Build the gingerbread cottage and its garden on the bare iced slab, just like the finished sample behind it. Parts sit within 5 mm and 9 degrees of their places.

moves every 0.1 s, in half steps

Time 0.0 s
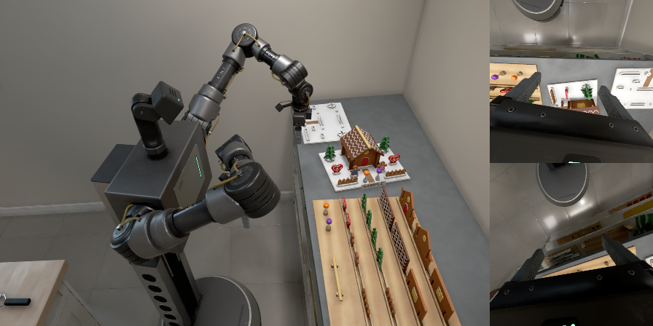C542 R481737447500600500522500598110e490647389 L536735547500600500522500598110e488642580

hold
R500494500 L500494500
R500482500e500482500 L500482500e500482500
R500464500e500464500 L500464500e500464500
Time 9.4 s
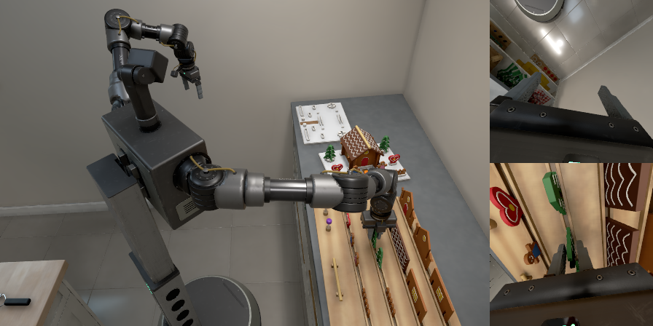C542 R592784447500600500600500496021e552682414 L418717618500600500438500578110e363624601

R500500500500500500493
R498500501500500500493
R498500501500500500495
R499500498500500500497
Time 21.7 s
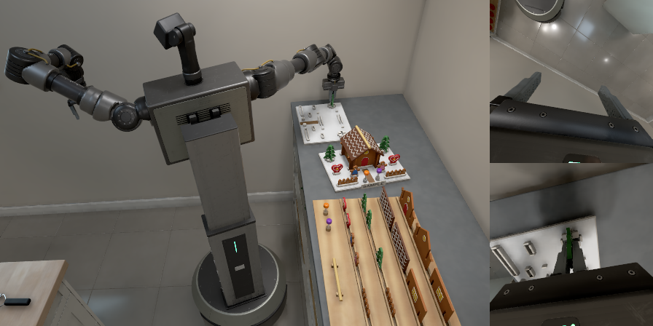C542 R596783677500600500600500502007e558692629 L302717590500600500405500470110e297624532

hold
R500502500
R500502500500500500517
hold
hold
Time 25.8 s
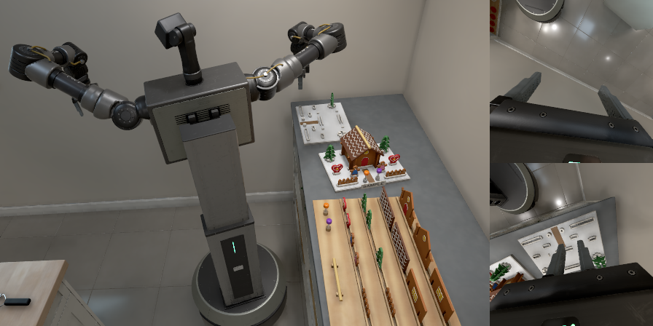C542 R551747659500600500511500599024e577661610 L306717597500600500403500475110e298624538

L504498502 B500500464
B500500458
R502500499 L501500502 B500500451
B500500446
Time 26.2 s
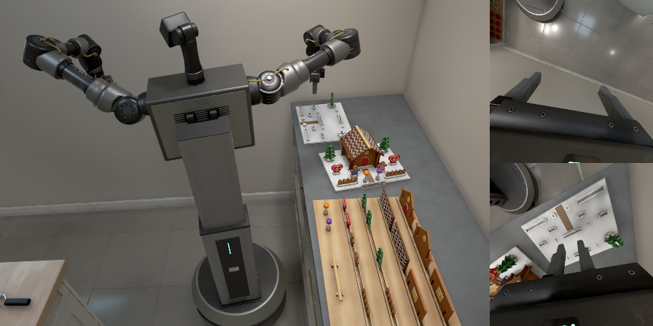C542 R569747644500600500524500597024e587661593 L317717615500600500401500488110e302624556

B500500440
B500500436
R501500497 B500500430
B500500427
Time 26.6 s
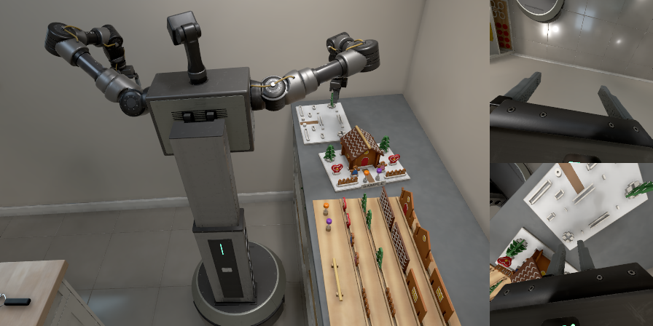C542 R591747617500600500542500591024e598662565 L338717638500600500400500507110e311624582

R501500497 L502500499 B500500423
B500500421
B500500417
L500498500 B500500416
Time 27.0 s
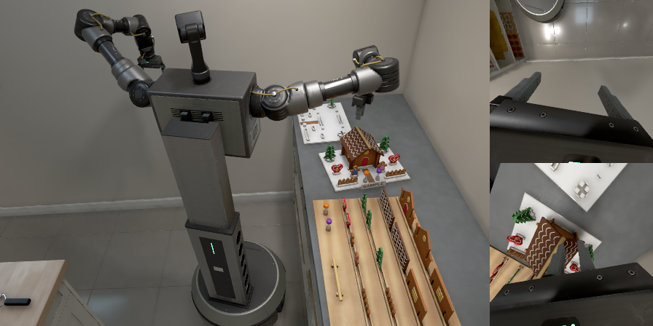C542 R610747580500600500562500578024e605662527 L370717659500600500405500531110e329624611

B500500414
B500500414
B500500413
B500500414
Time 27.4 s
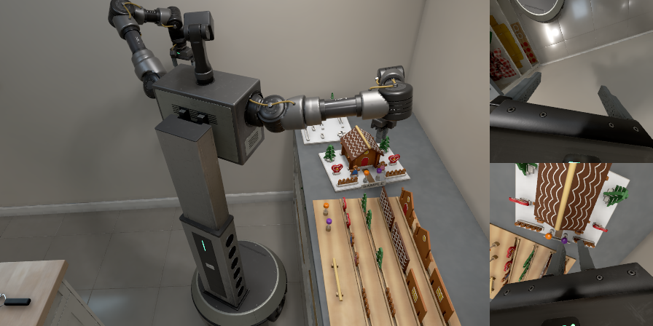C542 R620747536500600500580500560024e601662486 L407716674500600500416500554110e356624637

B500500415
B500500415
B500500417
B500500421
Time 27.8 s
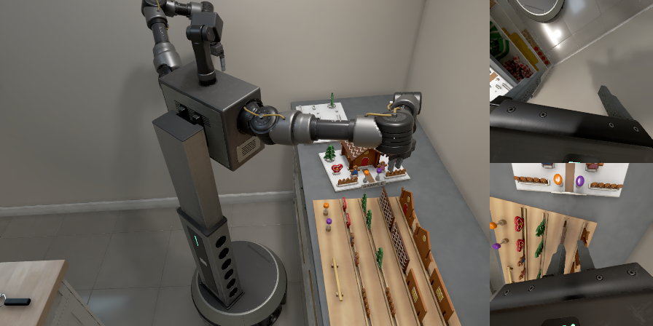C542 R618747492500600500592500538024e588662448 L446716678500600500431500573110e388624655

B500500424
B500500429
B500500432
B500500438
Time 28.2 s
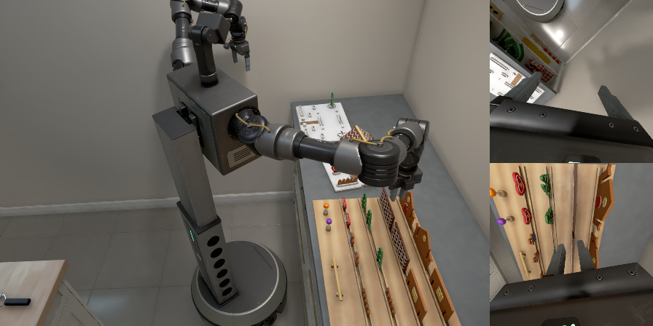C542 R609747457500600500598500518024e570662419 L479716674500600500448500585110e418624664

B500500442
B500500448
B500500454
R501500502 L498500501 B500500460
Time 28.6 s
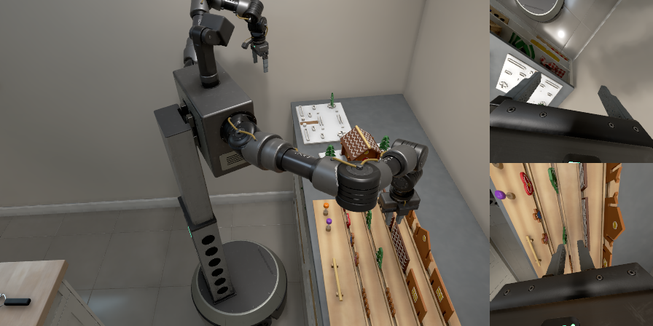C542 R598747433500600500600500503024e552662400 L502716667500600500461500592110e441624666

L497500502 B500500466
R499498503 B500500473
R499498503 B500500480
B500500487
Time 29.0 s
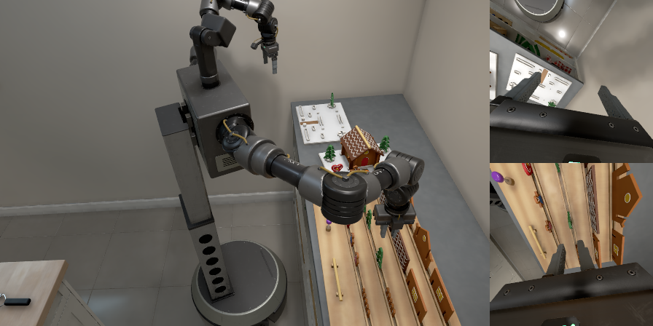C542 R591747422500600500600500496024e542662392 L512716662500600500468500595110e453624666

R502500503 L497502502 B500500494
hold
L498500501
R498498501
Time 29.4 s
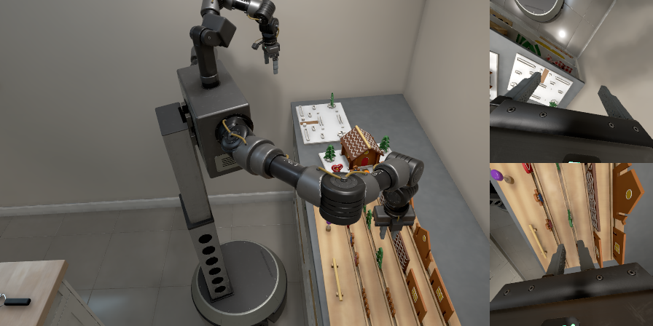C542 R591747421500600500600500495024e541661391 L513717662500600500469500595110e455624666

hold
hold
R500512500
R501528502
